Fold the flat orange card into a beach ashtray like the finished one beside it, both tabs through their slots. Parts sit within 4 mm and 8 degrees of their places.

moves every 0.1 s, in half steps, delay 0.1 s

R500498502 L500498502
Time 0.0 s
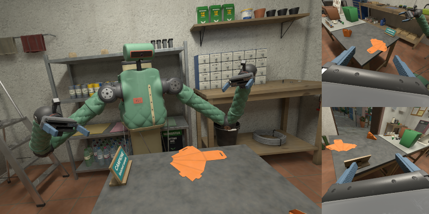C513 R415548383580522444455461420110e296606486 L589532450433533433434516574110e625618557

R498496502 L500494502
R498488502e502492496 L498488502e500490498
R498478502e502480496 L498478502e500480498
R500468502e502470498 L500468502e498470500
R500460502e504464498 L500460502e500462500
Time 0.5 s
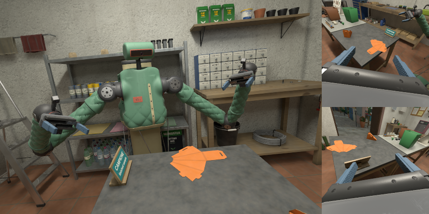C513 R415545383580522444455461420110e296603486 L589529450433533433434516574110e625616557

R500452502e502458494 L500452502e502454498
R498446502e502454490 L498446502e508450494
R498448502e502456490 L498448502e506452494
R498452502e502458494 L500454502e502456498
R500458502e502460496 L500458502e500460498
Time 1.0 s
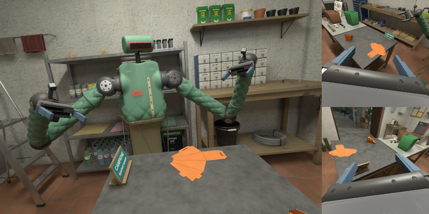C513 R415531383580523444455461420110e296589485 L589515450433533433434516574110e626601557

R500460502e504462498 L498458504e498462498
R498454502e504460496 L498454504e500456498
R498456502e502460496 L500456502e500458500
R500456502e502460496 L500456502e502458498
R500460502e502462496 L498460502e500460498
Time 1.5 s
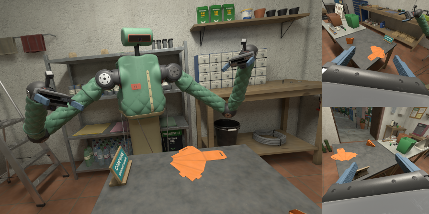C513 R415521383580523444455461420110e296580485 L589505450433533433434516574110e626592557

R498454502e502460496 L498456502e502458498
R498456502e504460496 L500456502e500458498
R498458502e504462496 L500458502e500460498
R500456502e502460496 L500456502e502458498
R500456502e502460496 L498456502e502458496
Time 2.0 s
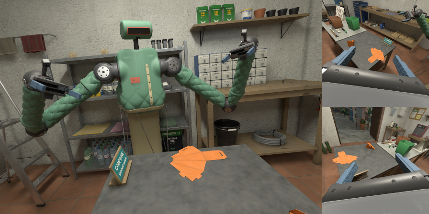C513 R415510382580522444455461420110e296569485 L589494450433533433434516574110e625581557

R498456502e502460496 L498456502e500458496
R498460502e504462498 L498458504e498460498
R498456504e504460496 L500456504e500458498
R500456504e502460496 L500456502e502456498
R500458502e502460496 L500458502e502458498
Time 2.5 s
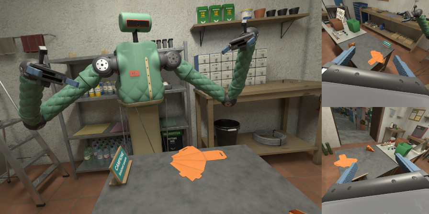C513 R415497383580522444455461420110e296555485 L589481450433533433434516574110e625567557

R498458502e504462494 L498458502e500458498
R498460502e504464498 L498460502e498462498
R500468502e504466502 L498468502e494466502
R500480502e504476500 L500478502e494478502
R498490502 L500488504
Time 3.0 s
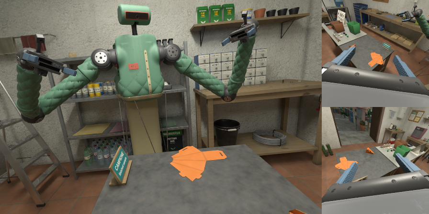C513 R415489382580522444455461420110e296546486 L589473450433533433434516574110e624558558

hold
hold
hold
hold
R524518515502494506500 L486522486502502498500
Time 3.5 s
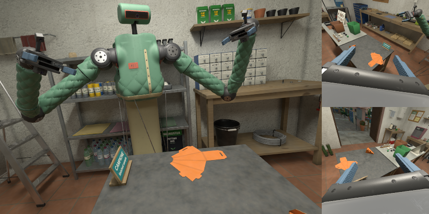C513 R415488382580523444455461420110e296546486 L589472450433533433434516574110e624558558

R549540527504486514500 L473548467506506494500
R567556532508482520500 L465566453508508492500
R577566536509478522497 L461576447508508492500
R581568540507476522500 L457582447508508492500
R581568542507476524487 L457582447508508490493e491510476
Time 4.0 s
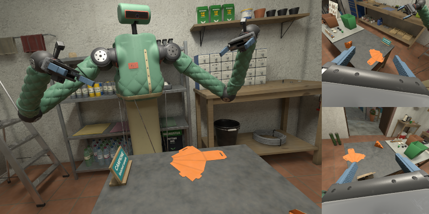C513 R431503389583538458474460412110e298543479 L581489438431541440440515578110e623559556

R579568542509478524500 L459580447508510490500
R579568542509478524487 L457582447510510492487
R577566540507476522500 L459580447508508492500
R577568540507476522486 L459580447508508490493e487510458
R579570542509476524500 L457580447510508490500e483512450
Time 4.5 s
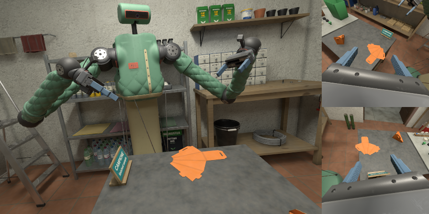C513 R456525401578560482505465406070e313548462 L568515421430552451449512585090e620562548

R577568540509478524488 L457580445510508490494e481512448
R575566540507478524500 L457580445508508490500e479514447
R577568542507476524487 L457582445508510490493e477514445
R577566540509476522500 L457580445508510490500e473514441
R575566538509478522487 L459580447508508490494e469514441
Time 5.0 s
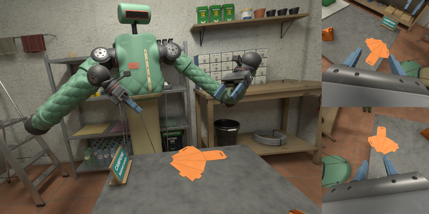C513 R476542411565576502530476408045e330554449 L558536407431561461457508590077e616565537

R573566538507478524500 L459580447508508490500e467516441
R573564540507478524488 L459578447508508492491e465514439
R573566538509478524500 L455580447510508492500e463512437
R571566536509478522494 L455580451510508490500e461512439
R563564530508480520500 L457574461506508490500e463512449
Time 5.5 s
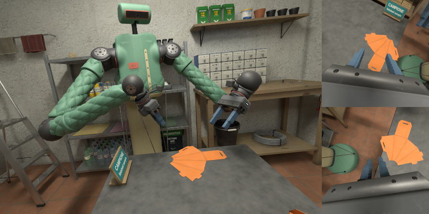C513 R497562420544587520553493415014e356558438 L547559392433569473465503594062e608569522

R557564525506482518500 L457572469506506492500e463514459
R550560517504488512500 L458564481504504494500e467516471
R544556509502492506500 L458560491502502496500e468520483
R536552505500494504500 L462554497
R528544503500496504500 L466544499500500498500
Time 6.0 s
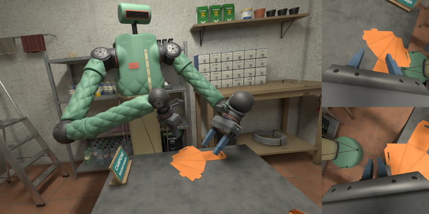C513 R512581425529591529564504423014e377563434 L535580385436574480470500595062e598574515

R516526502 L480526502
L494504502500500500500
hold
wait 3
R498496502 L498494502
R496494502
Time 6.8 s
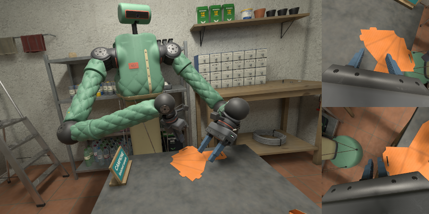C513 R515584425528591530565505424014e379563434 L532584385436574480470500595062e597575515

L498494502
hold
hold
hold
R498514500 L498516500
R498530498e504514512 L498532500
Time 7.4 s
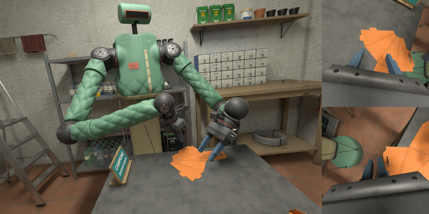C513 R515584425528591530565505424014e379564434 L532583385436574480470500595062e597575515

R498528500 L498530500
R500518502 L498518500
R498510500 L498512502
R498508500 L498510502
hold
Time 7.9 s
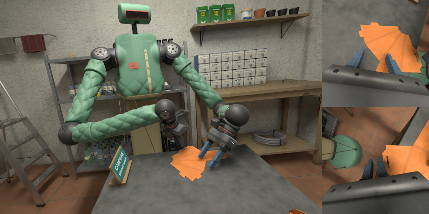C513 R515591425528591530565505424014e379566436 L532590385436574480470500595062e596576516

R498500502
hold
hold
R500496500 L496506502
R502496498
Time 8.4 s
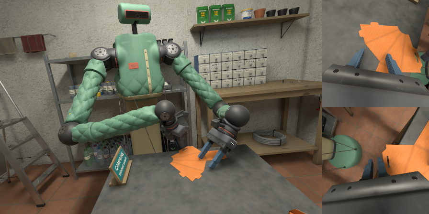C513 R515591425528591530565505424014e379566436 L532590385436574480470500595062e596576516

R502496496
R502496494
hold
R500498498
R500496498
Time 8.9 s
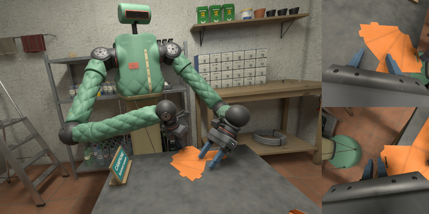C513 R515591424528591530565505424013e380566436 L532590385435574480470499595062e596576516

hold
R500492498
R500488498
R500482496498502498500
R500476494496506496500
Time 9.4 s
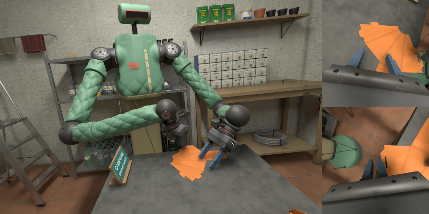C513 R516589424528591530564505424013e380565435 L532590385435574480470500595062e596576516

R500470492494512494500
R502466488492516494500
R504466484494518498500
R506468480498520500500
R507472478500520498500
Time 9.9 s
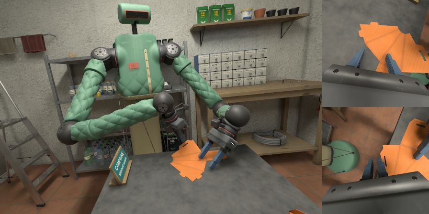C513 R517582421534592522554500416013e379564435 L533590385436574480470500595062e596576516

R509474474500522498500
R509478470498524500500e516504500
R509484470498524500500
R511488470500526500500
R511492468500524500500
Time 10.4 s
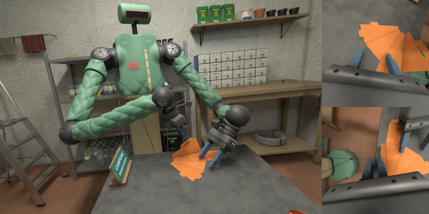C513 R519577413538591514535500406014e382564434 L533590385435574480470500595062e596576516

R509496468500518500500
R507496470498514500500
R503482474498516498500
R497468478498522498500
R493476470498530498500
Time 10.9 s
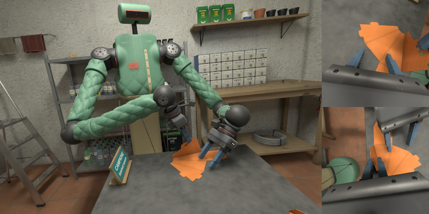C513 R521573404540591506515499401014e384563433 L533590385436574480470500595062e596576516

R491494462498534498500
R489502456498536498500
R489500456496536498500e506512510
R489500456496536500500
R489502458498536500500
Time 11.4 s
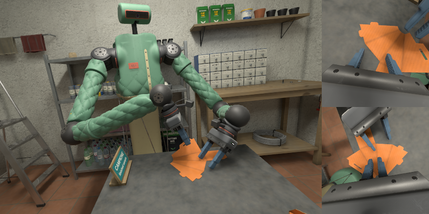C513 R519573392541591490482497402014e384566435 L532590385436574480470500595062e596576516

R487502456496536498500
R487504456496536498500
R487506458498534498500
R485510458498536498500
R485512458496536500500
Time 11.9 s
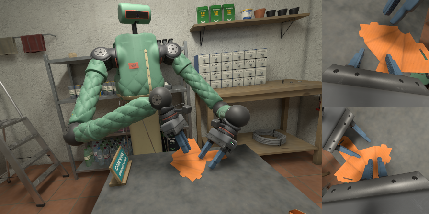C513 R516575381537590476453496412014e385567436 L532590385436574480470500595062e596576516

R485514458496534500500e518512510
R483516458496534498500
R481518460498536498500
R481520460498536500500e508496494
R481524460496536500500e498482482
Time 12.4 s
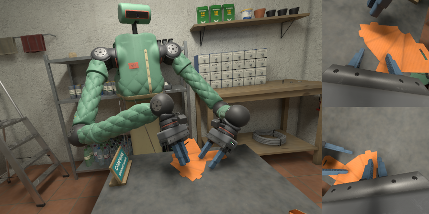C513 R512581368526589462424495436014e388570439 L532590385436574480470500595062e596576516

R485528470496532498500e495478478
R488530482498528498500e496482482
R492520492498518500500e502490490
Re506496496
hold
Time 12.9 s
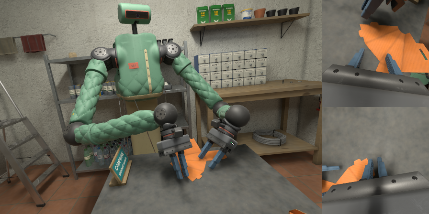C513 R509588363518588456412494453014e386566435 L532590385436574480470500595062e596576516

hold
R502504500e504492492
R504514498e500486488
R500514498e498486486
R498510500e496486488
R498504502e500490492
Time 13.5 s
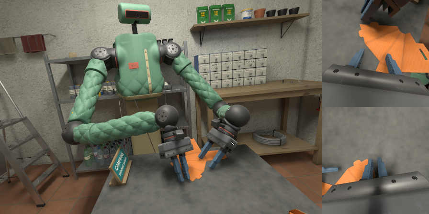C513 R510591362518588456412494453014e385563433 L532590385436574480470500595062e596576516

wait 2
R498498502
hold
R500496504
R502496504 L496508502
R504496504
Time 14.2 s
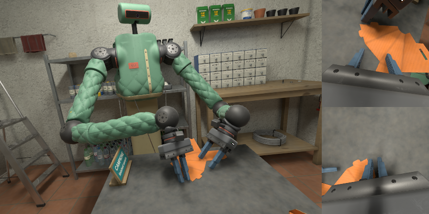C513 R510591363518588456412494453014e385563433 L532590385435574480470500595062e596576516

R504498506
R504498506
R502496504
R502496504
R502494504
R502492504500500498500
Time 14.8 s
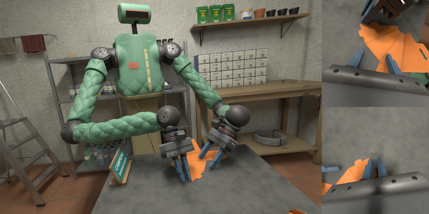C513 R511591363518588456412494453013e385563433 L533590385435574480470499595062e596576516

R502488504498498496500
R502482506498498492500
R502476508498496486500
R504474510501494478500
R506472512503492472500
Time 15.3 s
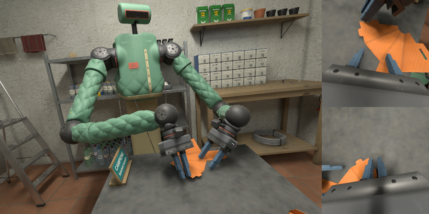C513 R512588364523586454412498452013e383563433 L533590385435574481470499595062e596576516

R510472516503488470500
R514472520501484474500
R515476522498480482500
R519478524498478492500
R521482527500474496500
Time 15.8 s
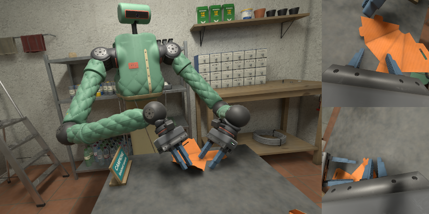C513 R515580368548578459422517440013e375565437 L533590385435574480470499596062e596576516

R519482526500472498500
R502476514
R486466504502498500513
R484468494510504502500
R492480488518504502524
